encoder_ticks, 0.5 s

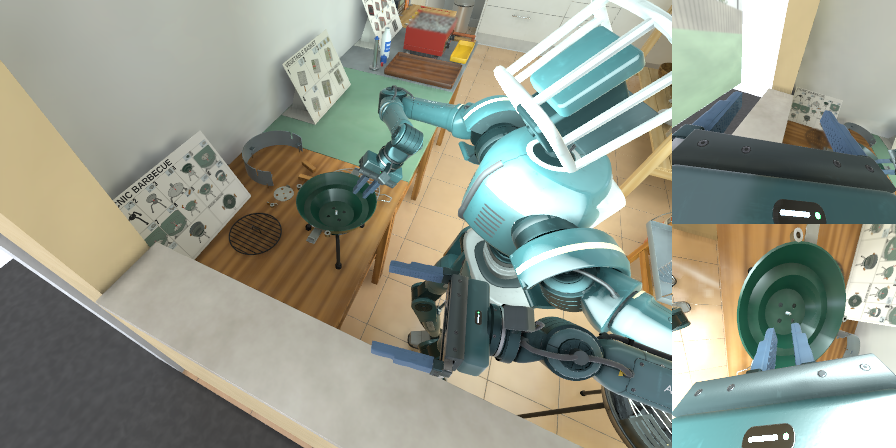R joints 76 44 -69 138 -118 105 -1, 389 -146 271, 48 -2 -88, 87 -9 48, 22. L joints 57 126 -37 141 67 -8 -125, 394 320 531, 95 -30 -7, -30 -95 1, 110. Torso joints 500. Base. Camera 469 504 941, -1 -62 -78, -100 1 0
2910,2554,1269,3620,704,3243,2041,22,2697,3479,1627,3649,2805,1957,628,110,500,0,0,2048

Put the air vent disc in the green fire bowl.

2910,2555,1269,3621,704,3242,2040,22,2697,3477,1629,3649,2805,1954,628,110,500,10,-20,2084
